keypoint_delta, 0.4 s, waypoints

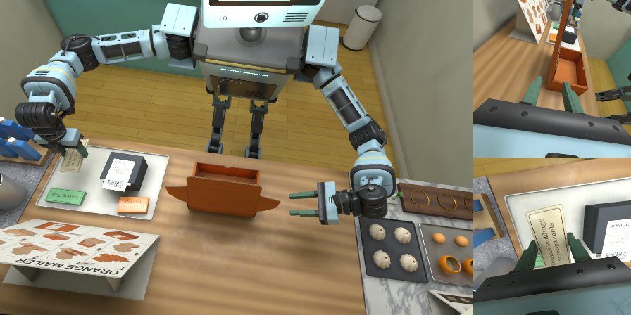R -485 783 440, 0 100 2, 100 0 0, 57. L 228 707 255, -87 48 10, 10 -2 99, 40. Base. Camera 898, 7 86 50, 100 -8 0

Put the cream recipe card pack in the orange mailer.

R587499490517500468483499528 L500500500 B500500500
